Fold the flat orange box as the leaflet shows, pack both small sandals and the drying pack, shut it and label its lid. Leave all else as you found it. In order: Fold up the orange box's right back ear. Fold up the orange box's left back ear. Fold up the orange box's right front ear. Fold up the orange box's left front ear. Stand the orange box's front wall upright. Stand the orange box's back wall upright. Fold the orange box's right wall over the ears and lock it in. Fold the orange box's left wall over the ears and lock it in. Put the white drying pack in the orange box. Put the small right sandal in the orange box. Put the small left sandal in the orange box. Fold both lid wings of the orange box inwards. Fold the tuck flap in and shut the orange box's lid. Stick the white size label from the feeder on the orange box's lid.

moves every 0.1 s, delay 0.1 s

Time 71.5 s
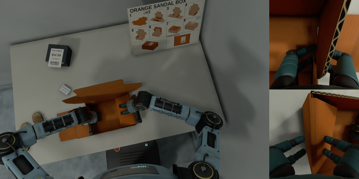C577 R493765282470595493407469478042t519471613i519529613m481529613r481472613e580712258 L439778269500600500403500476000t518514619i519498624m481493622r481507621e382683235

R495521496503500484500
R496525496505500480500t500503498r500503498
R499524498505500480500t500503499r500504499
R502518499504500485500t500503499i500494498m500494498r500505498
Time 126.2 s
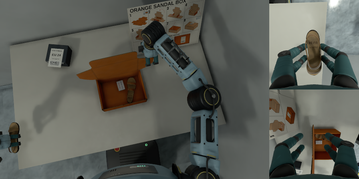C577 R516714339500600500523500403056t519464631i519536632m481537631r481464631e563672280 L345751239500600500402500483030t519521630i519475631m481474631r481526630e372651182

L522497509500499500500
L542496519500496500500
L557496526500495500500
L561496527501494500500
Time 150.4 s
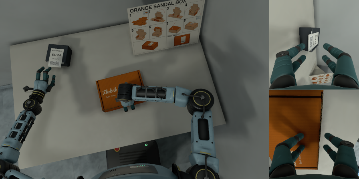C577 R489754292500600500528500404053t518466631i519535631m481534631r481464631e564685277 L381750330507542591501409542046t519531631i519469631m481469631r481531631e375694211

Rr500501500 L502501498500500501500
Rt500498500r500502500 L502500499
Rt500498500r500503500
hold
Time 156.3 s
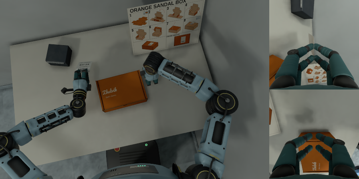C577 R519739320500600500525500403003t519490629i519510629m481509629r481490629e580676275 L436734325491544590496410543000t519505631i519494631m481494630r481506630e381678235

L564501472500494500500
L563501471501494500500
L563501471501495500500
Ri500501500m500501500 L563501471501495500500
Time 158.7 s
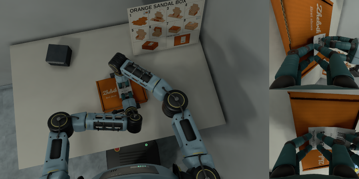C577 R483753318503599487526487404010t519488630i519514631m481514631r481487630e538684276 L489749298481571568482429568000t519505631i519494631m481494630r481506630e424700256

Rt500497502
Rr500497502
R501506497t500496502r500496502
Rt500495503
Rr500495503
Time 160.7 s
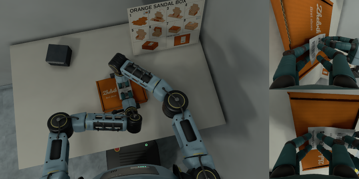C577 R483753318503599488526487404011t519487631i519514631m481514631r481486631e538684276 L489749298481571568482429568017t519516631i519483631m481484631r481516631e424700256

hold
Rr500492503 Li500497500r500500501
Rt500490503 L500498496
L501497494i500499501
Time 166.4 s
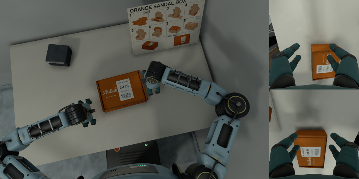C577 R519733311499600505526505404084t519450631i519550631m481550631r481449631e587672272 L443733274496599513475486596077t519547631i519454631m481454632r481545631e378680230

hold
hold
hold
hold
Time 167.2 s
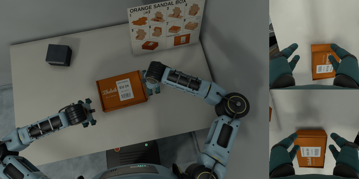C577 R519733311499600505526505404084t519450631i519550631m481550631r481449631e587672272 L443733274496599513475486596084t519550631i519450631m481450631r481549631e378680230

done
